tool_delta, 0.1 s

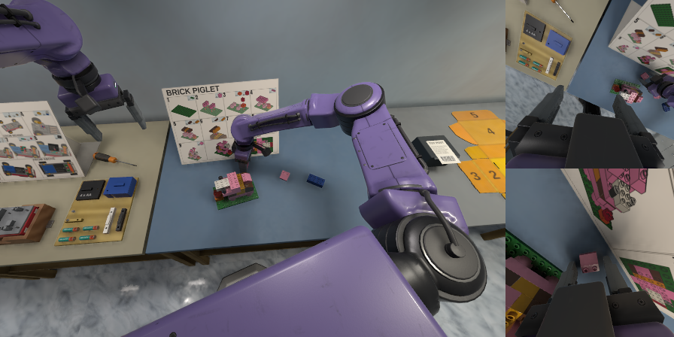R -30 673 451, 0 100 0, 27 0 96, 50. L -329 357 346, 0 100 0, 92 0 38, 94. Base. Camera 696, 0 84 54, 100 0 0

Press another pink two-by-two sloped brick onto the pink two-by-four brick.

R499500502500500501500 L500500500 B500500500
